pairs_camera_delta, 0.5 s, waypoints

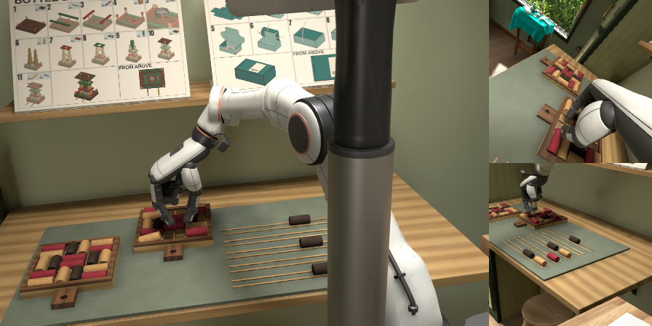R -158 130 1199, 6 93 36, -99 9 -7, 7, tips 21 45 176, 22 85 178, 8 62 105, -14 57 94, -30 56 85. Base. Camera 629, -6 -93 -36

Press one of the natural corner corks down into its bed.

position x=-58 y=+7 z=-5 rotation rx=+0.2 ry=-0.1 rz=+0.3 grip=-7 thumb thumb_x=+2 thumb_y=+19 thumb_z=-5 index index_x=+3 index_y=-18 index_z=-6 middle middle_x=+0 middle_y=+0 middle_z=-2 ring ring_x=+0 ring_y=+0 ring_z=-2 little little_x=+1 little_y=+0 little_z=-2 | base forward=+0 left=+0 turn_left=+0.0
